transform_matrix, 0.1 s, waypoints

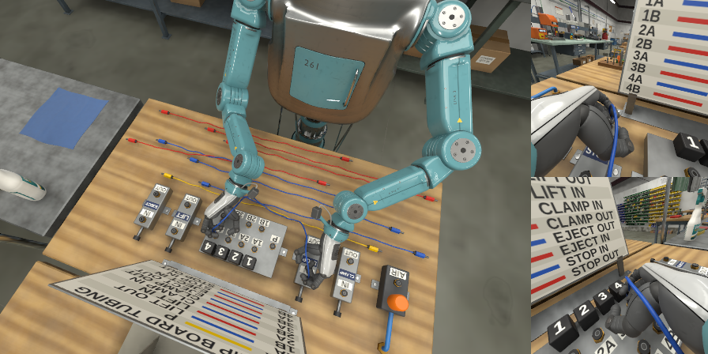R 649 -132 74, 64 37 -67, 49 -87 -2, 12, tips 17 28 107, 17 66 108, 6 44 73. L 664 93 80, 41 -62 -67, -82 -56 2, 12, tips 17 -27 106, 17 -66 107, 6 -43 74. Base. Camera 746 30 806, -39 -14 -91, -33 94 0
right matrix: 0.593 0.494 0.636 0.649 0.323 -0.869 0.375 -0.132 0.738 -0.017 -0.674 0.074; gripper: 0.012; thumb: 0.017 0.028 0.107; index: 0.017 0.066 0.108; middle: 0.006 0.044 0.073
left matrix: 0.390 -0.825 0.409 0.664 -0.543 -0.565 -0.621 0.093 0.744 0.020 -0.668 0.080; gripper: 0.012; thumb: 0.017 -0.027 0.106; index: 0.017 -0.066 0.107; middle: 0.006 -0.043 0.074
base: 0.000 0.000 0.000

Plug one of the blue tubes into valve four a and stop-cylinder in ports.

right matrix: 0.593 0.495 0.635 0.649 0.323 -0.869 0.375 -0.134 0.738 -0.018 -0.675 0.062; gripper: 0.013; index: 0.017 0.066 0.107; middle: 0.006 0.043 0.074
left matrix: 0.393 -0.828 0.401 0.666 -0.548 -0.561 -0.621 0.094 0.739 0.024 -0.674 0.068; thumb: 0.017 -0.028 0.106; index: 0.017 -0.067 0.107
